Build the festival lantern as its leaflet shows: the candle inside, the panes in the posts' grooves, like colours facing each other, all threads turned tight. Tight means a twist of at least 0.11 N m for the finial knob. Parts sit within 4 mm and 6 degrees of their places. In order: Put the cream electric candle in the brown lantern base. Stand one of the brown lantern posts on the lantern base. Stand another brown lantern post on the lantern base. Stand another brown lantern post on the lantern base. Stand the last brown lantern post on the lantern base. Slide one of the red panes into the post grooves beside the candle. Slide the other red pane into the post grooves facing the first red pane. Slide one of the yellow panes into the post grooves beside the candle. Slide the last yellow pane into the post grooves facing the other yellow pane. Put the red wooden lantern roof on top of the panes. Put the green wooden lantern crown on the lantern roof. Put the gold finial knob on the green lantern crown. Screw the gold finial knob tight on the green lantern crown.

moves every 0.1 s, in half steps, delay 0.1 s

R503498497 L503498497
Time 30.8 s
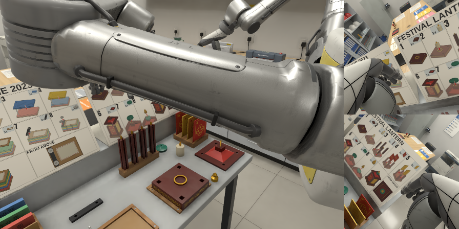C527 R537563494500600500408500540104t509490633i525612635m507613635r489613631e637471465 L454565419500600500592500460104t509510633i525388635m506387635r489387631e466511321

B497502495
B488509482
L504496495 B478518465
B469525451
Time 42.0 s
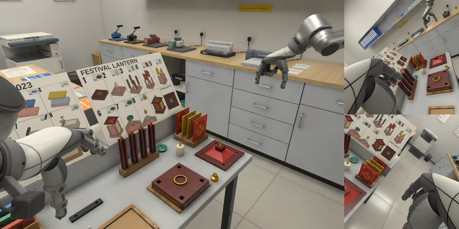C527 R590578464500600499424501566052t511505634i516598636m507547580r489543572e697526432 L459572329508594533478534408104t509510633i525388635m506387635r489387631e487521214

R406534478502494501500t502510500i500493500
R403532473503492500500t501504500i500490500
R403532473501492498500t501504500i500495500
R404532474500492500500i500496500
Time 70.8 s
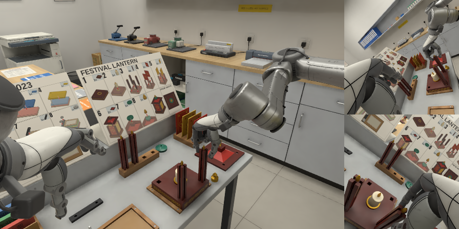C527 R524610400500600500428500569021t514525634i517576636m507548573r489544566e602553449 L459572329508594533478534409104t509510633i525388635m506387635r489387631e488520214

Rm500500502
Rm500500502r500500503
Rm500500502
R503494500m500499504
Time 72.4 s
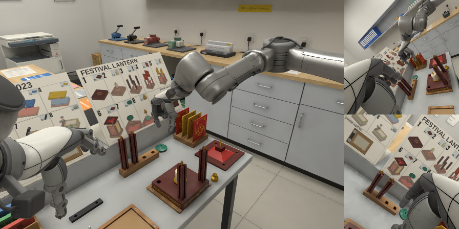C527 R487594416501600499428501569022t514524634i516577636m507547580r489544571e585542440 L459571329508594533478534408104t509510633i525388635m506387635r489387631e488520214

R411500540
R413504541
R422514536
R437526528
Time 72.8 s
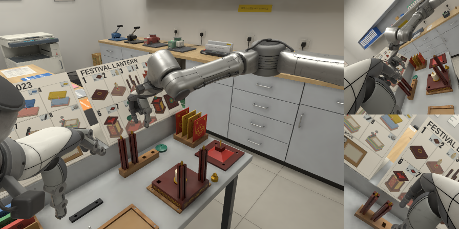C527 R467595424501600499428502569022t514524634i516577636m507547580r489544571e573544431 L459572329508594533478534408104t509510633i525388635m506387635r489387631e488520214

R465536517
R489536507e488518487
R502522501e494510495
R504504501
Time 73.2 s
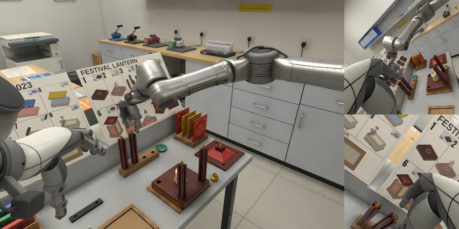C527 R462602427500600500428500569022t514524634i516577636m507547580r489544571e570547427 L459572329508594533478534408104t509510633i525388635m506387635r489387631e488520214

hold
R504500501500500500500
hold
R503502500
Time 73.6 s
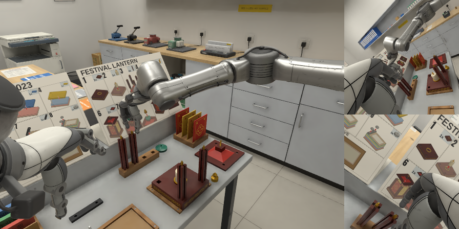C527 R462602427500600500428500569022t514524634i516577636m507547580r489544571e570548428 L459572329508594533478534409104t509510633i525388635m506387635r489387631e488520214

R503516500
R504532498
R504538498
R503532500
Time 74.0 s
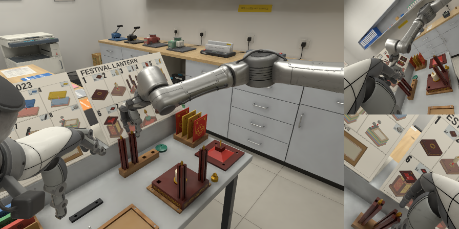C527 R462608427500600500428500569022t514524634i516577636m507547580r489544571e570551427 L459572329508594533478534409104t509510633i525388635m506387635r489387631e488520214

R503516500
hold
R504500498
hold
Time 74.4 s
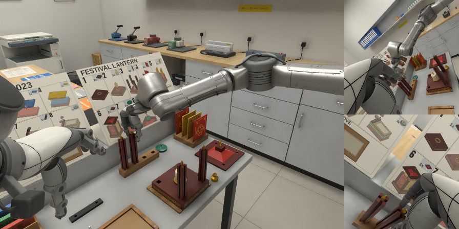C527 R462611427500600500428500569022t514524634i516577636m507547580r489544571e570553427 L459572329508594533478534409104t509510633i525388635m506387635r489387631e488520214

Rt500501500i500497500
Rt501505500i500494500
Ri500493499
Ri500493499
Rt500504500i500494500
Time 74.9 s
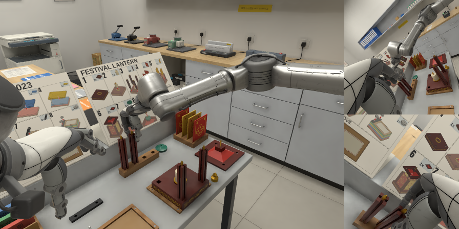C527 R462611427500600500428500569014t515529634i516571635m507547580r489544571e570553427 L459572329508594533478534409104t509510633i525388635m506387635r489387631e488520214

hold
Rt501504500i501496500
Rt501504500i501494500
Rt500501500i500498500
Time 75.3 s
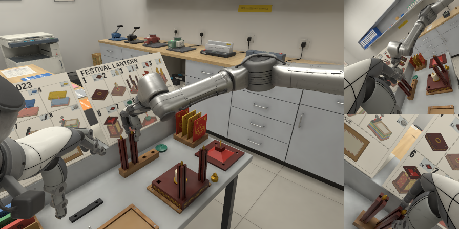C527 R462611427500600500428500569008t515532634i517566636m507547581r489544571e570553427 L459572329508594533478534409104t509510633i525388635m506387635r489387631e488520214

Rt500504499i500495498m500500499
Rt500509497i501491496m500500497r500500497
Rt501513496i502488495m500500496
R503492500t501512497i502490497r500500497
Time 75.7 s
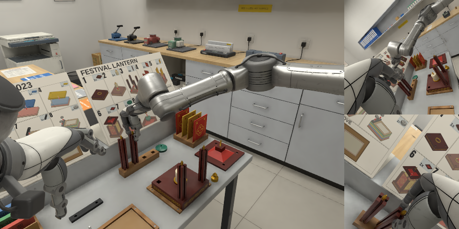C527 R462611427500600500428500569006t516533634i517563635m507547579r489544569e570553427 L459572329508594533478534409104t509510633i525388635m506387635r489387631e488520214

R503472500t500510498i501492498m500500497r500500497
R505450497t500508498i501494498m500500497r500500497
R516438487t500507498i501492498m500500497r500500497
R528438474t500508498m500500497r500501497e509462511 Le495504503
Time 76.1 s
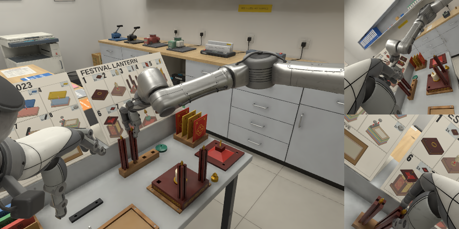C527 R463604426500600500428500569006t516534634i517564635m507547575r489544565e571549428 L459572329508594533478534409104t509510633i525388635m506387635r489387631e488520214

R547454451t500509497i501491497m500500497r500501497e516468519
R564470431t501511497i502489496m500500497r500501497e522482521
R572484424t501512497i502488496m500500497r500501498e522492521
R572492424t501512496m500500497e517496517
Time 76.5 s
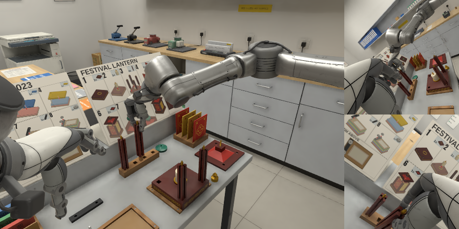C527 R473595414499600500428499569006t516534634i517563635m507547571r489545562e576544433 L459572329508594533478534409104t509510633i525388635m506387635r489387631e488520214

R567504431t501512497m500501497r499502499e511502512
R557514438t501512497
R535528462t501512497i502488496
R516534484t501512497
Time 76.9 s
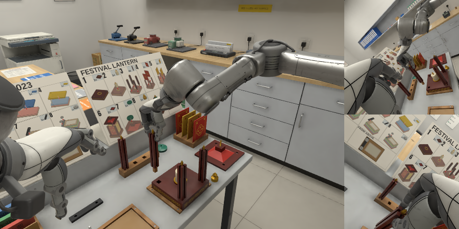C527 R486597400499600500427499569006t516534634i517564635m507548568r489547560e578545435 L459572329508594533478534409104t509510633i525388635m506387635r489387631e488520214

R505524497t501512496
Rt501512496
Rt501513496
hold
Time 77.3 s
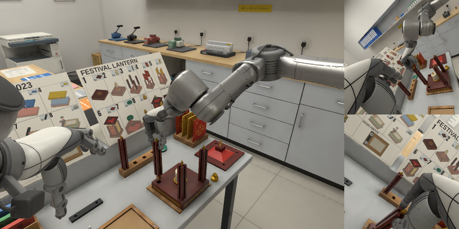C527 R486601399500600500428500569006t516533634i518564635m507548568r488547560e578547435 L459572329508594533478534409104t509510633i525388635m506387635r489387631e488520214

hold
Rt501513497
R503502500
R502508501
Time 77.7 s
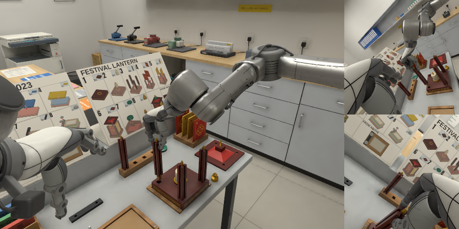C527 R486601399500600500428500569007t516533634i518564635m507548568r488547560e578548435 L459572329508594533478534409104t509510633i525388635m506387635r489387631e488520214

R502512501
R502514501
R504516501
R504518501
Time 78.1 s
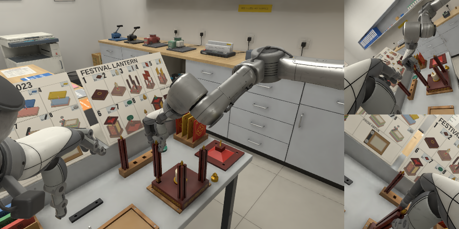C527 R486604399500600500428500569007t516533634i518564635m507548568r488547560e578550435 L459572329508594533478534409104t509510633i525388635m506387635r489387631e488520214

R503520500
R503522500
R503516500
R503506500
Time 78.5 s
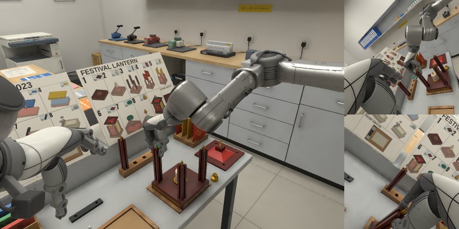C527 R486609399500600500428500569007t516533634i518564635m507548568r488547560e578553434 L459572329508594533478534409104t509510633i525388635m506387635r489387631e488520214

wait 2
Rt501507498i501494498
Rt500501500i500499500
Rt500499500i500501500
Rt500499500
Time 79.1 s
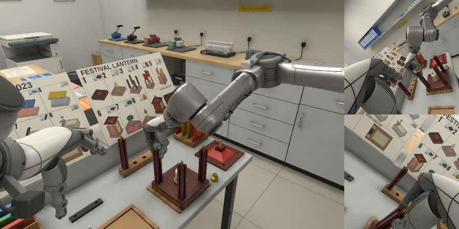C527 R486610399500600500428500569008t516533634i517565636m507548568r488547560e578553434 L459572329508594533478534409104t509510633i525388635m506387635r489387631e488520214

Rt500499500i500501500
Rt500499500i500501500
Rt499495500i499506500m500500501
Rt499492500i499510500m500500502r500498505
Ri499509500m500499508r500499505
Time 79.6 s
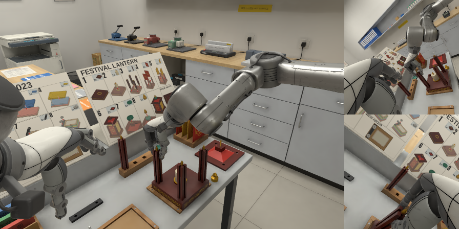C527 R486610399500600500428500569014t515529634i517569636m507548568r488547560e578553434 L459572329508594533478534409104t509510633i525388635m506387635r489387631e488520214

Rt500498500m499500506r501499506
Rm499500507r501499505
Rm500500506r500499505
Rm500499504r500498504
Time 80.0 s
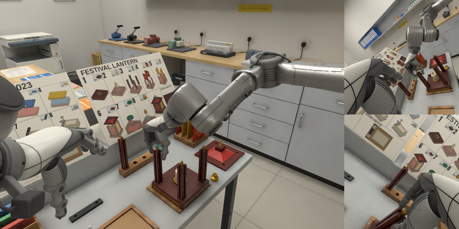C527 R486610399500600500428500569021t514525634i516577636m507548576r489545568e578553434 L459572329508594533478534409104t509510633i525388635m506387635r489387631e488520214

Rm500500502r500499502
R504484501m500500501e496482499
R503458500
R493436505
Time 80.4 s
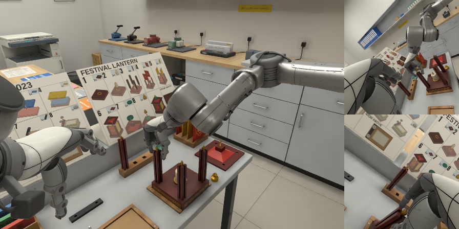C527 R486608399500600500428500569021t514525634i516577636m507547580r489543571e578550435 L459572329508594533478534409104t509510633i525388635m506387635r489387631e488520214

R480430514
R458442528
R431466541
R415486551e460492464
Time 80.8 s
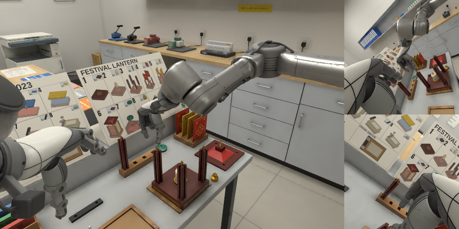C527 R479595404500600500428501569021t514525634i516577636m507547580r489543571e574543431 L459571329508594533478534408104t509510633i525388635m506387635r489387631e488520214

R412496554e455500457
R418504551e453508453
R429518544e452518449
R449530533e464524456
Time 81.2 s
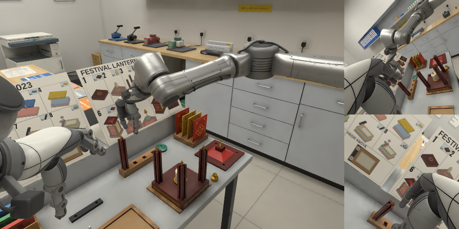C527 R460595415502600499428502569021t514525634i516577636m507547580r489543571e564544421 L459572329508594533478534408104t509510633i525388635m506387635r489387631e488520214

R476538516 Le495506503
R495530506
R503512503
hold
